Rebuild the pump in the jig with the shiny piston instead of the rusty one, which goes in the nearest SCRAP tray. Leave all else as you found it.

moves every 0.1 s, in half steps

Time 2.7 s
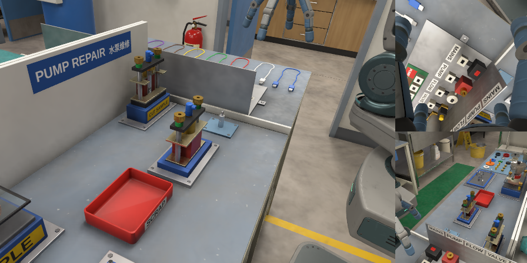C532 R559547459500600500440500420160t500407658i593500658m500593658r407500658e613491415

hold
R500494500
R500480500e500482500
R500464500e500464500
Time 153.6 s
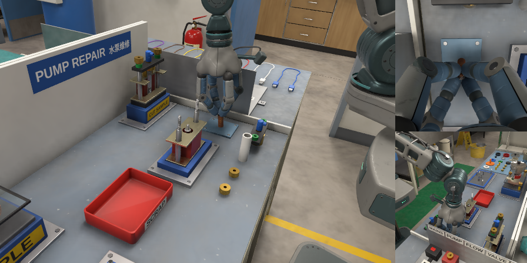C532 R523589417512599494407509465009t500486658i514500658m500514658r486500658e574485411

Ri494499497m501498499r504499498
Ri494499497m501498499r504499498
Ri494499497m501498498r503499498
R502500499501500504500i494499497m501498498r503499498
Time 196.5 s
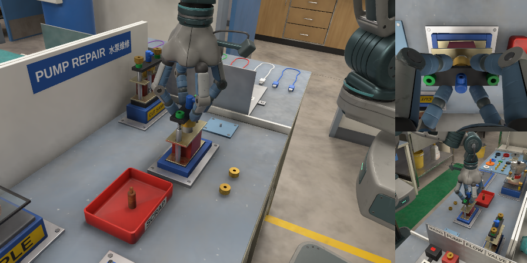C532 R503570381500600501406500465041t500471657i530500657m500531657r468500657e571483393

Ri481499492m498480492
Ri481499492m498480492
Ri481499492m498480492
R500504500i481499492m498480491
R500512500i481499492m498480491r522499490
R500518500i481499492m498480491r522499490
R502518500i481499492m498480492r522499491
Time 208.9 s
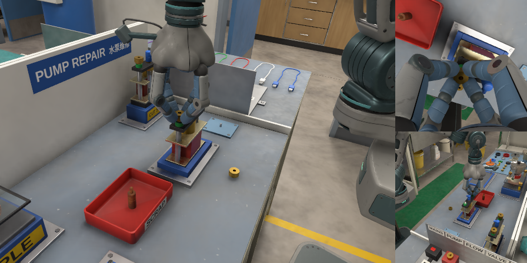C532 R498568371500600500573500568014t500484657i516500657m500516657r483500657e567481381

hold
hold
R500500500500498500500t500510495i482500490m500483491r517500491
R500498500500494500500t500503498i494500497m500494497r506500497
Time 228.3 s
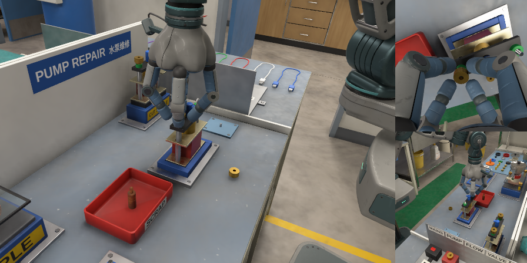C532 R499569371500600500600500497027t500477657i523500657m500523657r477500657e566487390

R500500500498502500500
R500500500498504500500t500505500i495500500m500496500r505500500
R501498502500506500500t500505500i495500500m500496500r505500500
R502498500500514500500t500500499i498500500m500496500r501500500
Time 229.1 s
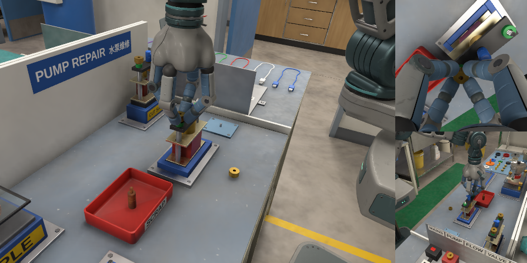C532 R499569371500600500588500452014t500484657i517500657m500517656r483500657e566487390

R500498500500622500500t500515492e500498498
R500498500500622500500
R500498500500622500500m500480488
R500498500500624498500
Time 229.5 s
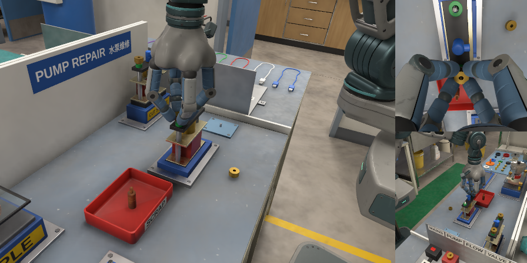C532 R499569371499600500518500402014t500484657i516500657m500517656r483500657e566486389

R500498500500624498500
R500498500500622500500
R500498500500622500500
R500498500500624500500e500500500
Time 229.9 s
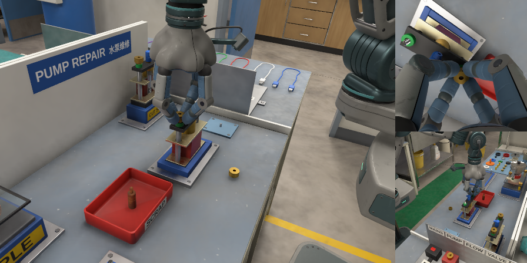C532 R499569371500600500434500425014t500484657i516500657m500517656r483500657e566485388

R500498500500624500500
R500498500500622500500
R500498498500622500500
R502498500500622500500
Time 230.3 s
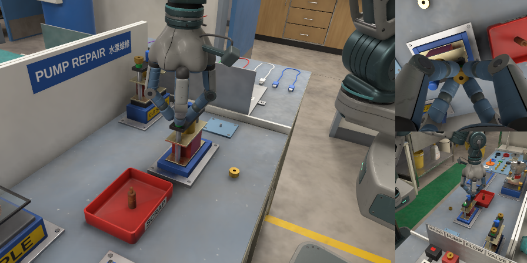C532 R498569371500600500400500505014t500484657i516500656m500517656r483500657e566484387

R502498500500622500500
R500498500500624500500
R500498500500624500500
R502498500500622500500
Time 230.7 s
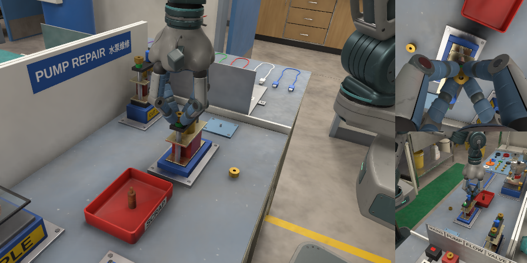C532 R498569371500600500442500582014t500484657i516500657m500517656r483500657e566483385

R502498500500622500500
R502498500500622500500
R500498500500622500500e501496496
R500498500500624500500
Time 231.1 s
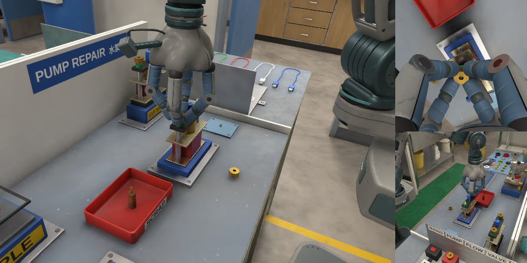C532 R498569371500600500527500596014t500484657i516500657m500517656r483500657e566482383

R502498500500616500500
R502498500502572500500
R502498500502526500500
R500498500500504500500
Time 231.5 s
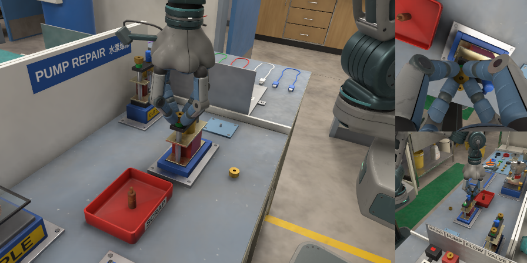C532 R498569371500600500574500568014t500484657i516500657m500517656r483500657e566481382

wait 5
R502496500
hold
hold
R500496500500498500500t500507497i489499495m500489495r512499494
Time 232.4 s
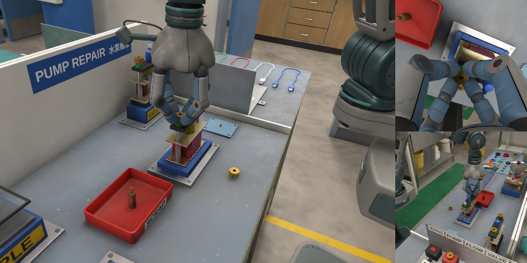C532 R499569371500600500573500568014t500484657i516500657m500517656r483500657e566481382

R500494500500494500500t500501500i501500500m500501500r501500500
R502486500500486500500t500498500i502500500m500502500r498500500
R502480500500472500500t500496499i504500499m500504499r496500499
R500486500500436500500i503500499r496500499
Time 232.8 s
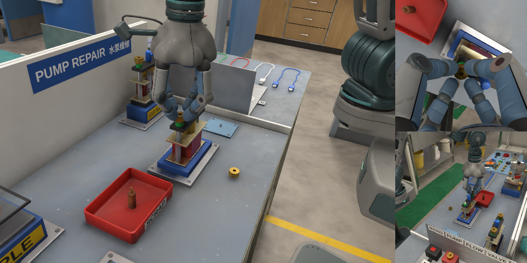C532 R499566371500600500561500579020t500480657i520500657m500520656r480500657e567481382

R500496500500402500500t500497500i503500500m500502500r496500500
R500500500500384500500t500497501i502500501m500502501
R500500500500380500500i502500501
R500500500500380500500m500502501
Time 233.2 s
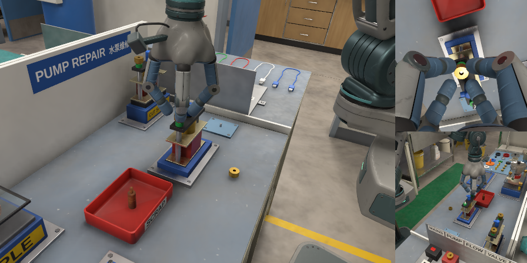C532 R499566371500600500482500598026t500477657i522500657m500522657r477500657e567482384

R500502500500380500500r499500500
R500500500498378500500
R500498500498380500500
R500500502500380500500
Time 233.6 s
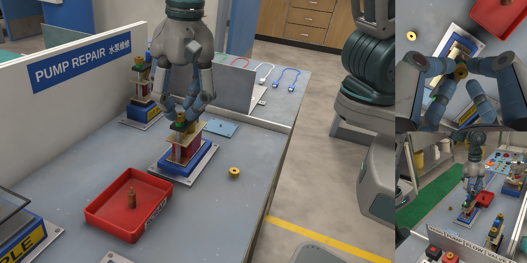C532 R499566371500600500413500549027t500477657i523500657m500523657r477500657e567483386

R502500500500380500500
R500500500500380500500
R500500500500380500500
R500500500500380500500
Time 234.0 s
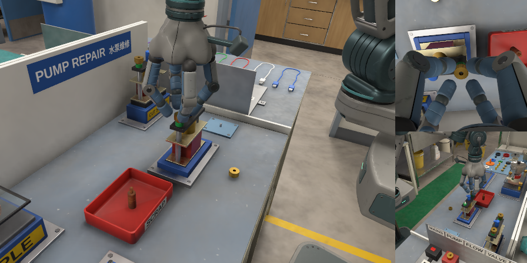C532 R499566371500600500407500463027t500477657i523500657m500523657r477500657e567483387

R500500500500380500500e500510510
R500500500500380500500
R500500500500380500500
R500500500500380500500
